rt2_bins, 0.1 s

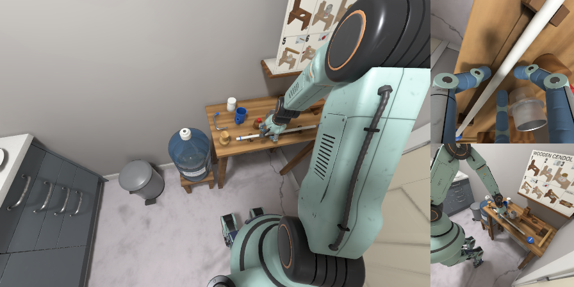R 427 -173 34, 23 -12 -97, 97 -2 23, 38, tips 0 -27 146, 23 13 146, -23 13 146. Base. Camera 40 196 685, 50 -10 -86, -20 -98 0

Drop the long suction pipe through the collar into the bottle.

0 128 128 128 128 128 128 198 128 132 128 125 126 128 131 126 128 128 128 128
